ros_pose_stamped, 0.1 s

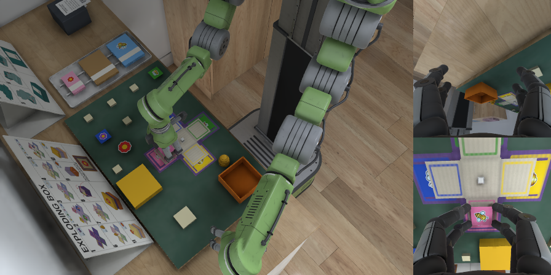R 489 -36 909, 0 0 -100, 0 100 0, 37, tips 18 -27 147, 18 26 146, -18 25 146, -18 -28 146. L 510 332 953, -29 -29 -91, 71 -71 0, 124, tips 18 70 147, 18 -70 147, -18 -70 147, -18 70 147. Base. Camera 727 509 2085, -27 -37 -89, -77 64 -3
right_pose: {position: {x: 0.4887, y: -0.0362, z: 0.9095}, orientation: {x: 0.001, y: 1.000, z: 0.000, w: 0.000}}
right_gripper: {position: 0.0366}
right_thumb: {thumb_x: 0.0184, thumb_y: -0.0269, thumb_z: 0.1466}
right_index: {index_x: 0.0184, index_y: 0.0257, index_z: 0.1464}
right_middle: {middle_x: -0.0184, middle_y: 0.0254, middle_z: 0.1464}
right_ring: {ring_x: -0.0184, ring_y: -0.0275, ring_z: 0.1465}
left_pose: {position: {x: 0.5101, y: 0.3319, z: 0.9528}, orientation: {x: 0.903, y: 0.375, z: -0.193, w: 0.081}}
left_gripper: {position: 0.1244}
left_thumb: {thumb_x: 0.0184, thumb_y: 0.0703, thumb_z: 0.1466}
left_index: {index_x: 0.0184, index_y: -0.0700, index_z: 0.1468}
left_middle: {middle_x: -0.0184, middle_y: -0.0699, middle_z: 0.1469}
left_ring: {ring_x: -0.0184, ring_y: 0.0698, ring_z: 0.1469}
base: {forward: 0.0000, left: 0.0000, turn_left: 0.000}

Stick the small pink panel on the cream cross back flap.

right_pose: {position: {x: 0.4887, y: -0.0353, z: 0.9023}, orientation: {x: -0.001, y: 1.000, z: 0.000, w: 0.000}}
right_gripper: {position: 0.0216}
right_thumb: {thumb_x: 0.0184, thumb_y: -0.0238, thumb_z: 0.1456}
right_index: {index_x: 0.0184, index_y: 0.0224, index_z: 0.1455}
right_middle: {middle_x: -0.0184, middle_y: 0.0221, middle_z: 0.1455}
right_ring: {ring_x: -0.0184, ring_y: -0.0231, ring_z: 0.1452}
left_pose: {position: {x: 0.5100, y: 0.3320, z: 0.9528}, orientation: {x: 0.903, y: 0.375, z: -0.193, w: 0.081}}
left_gripper: {position: 0.1241}
left_thumb: {thumb_x: 0.0184, thumb_y: 0.0698, thumb_z: 0.1466}
left_index: {index_x: 0.0184, index_y: -0.0697, index_z: 0.1468}
left_middle: {middle_x: -0.0184, middle_y: -0.0696, middle_z: 0.1469}
left_ring: {ring_x: -0.0184, ring_y: 0.0695, ring_z: 0.1470}
base: {forward: 0.0001, left: 0.0000, turn_left: 0.000}
